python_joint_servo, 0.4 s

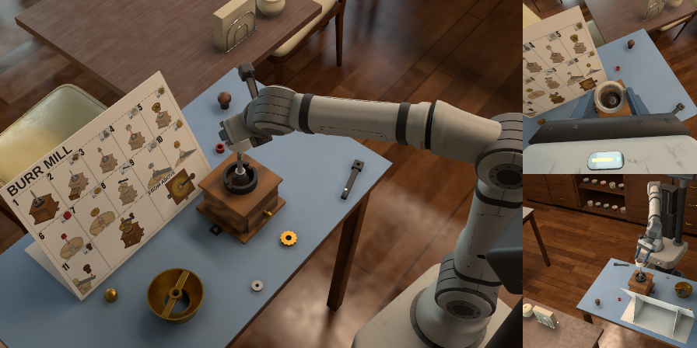R joints -30 0 102 -29 52 54, 545 184 279, 59 -10 -80, -18 -98 -1, 59. Torso joints 329. Camera -115 705 1245, 45 -40 -80, -65 -76 1
arm.servo_j([-0.531, 0.005, 1.778, -0.514, 0.908, 0.941])
arm.gripper.move(0.059)
torso.move(0.329)

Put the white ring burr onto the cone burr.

arm.servo_j([-0.528, 0.013, 1.851, -0.550, 0.834, 1.004])
arm.gripper.move(0.047)
